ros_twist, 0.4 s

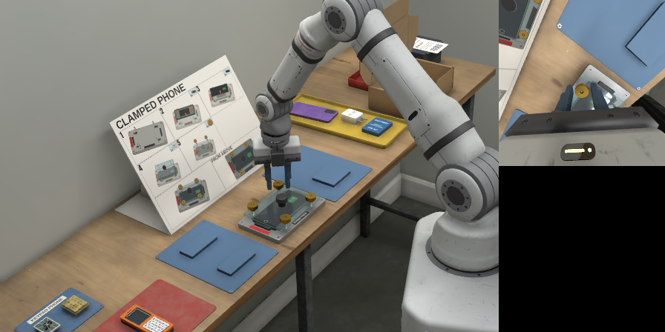R 521 -294 47, 1 -1 -100, -95 -31 0, 34. Base. Camera 68 1346 1175, 26 -81 -53, -96 -26 -7

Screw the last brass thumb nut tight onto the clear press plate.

twist: {linear: {x: 0.000, y: 0.000, z: 0.001}, angular: {x: 0.00, y: 0.01, z: 0.93}}
gripper: {position: 0.016}
cmd_vel: {linear: {x: 0.000, y: 0.000}, angular: {z: 0.000}}
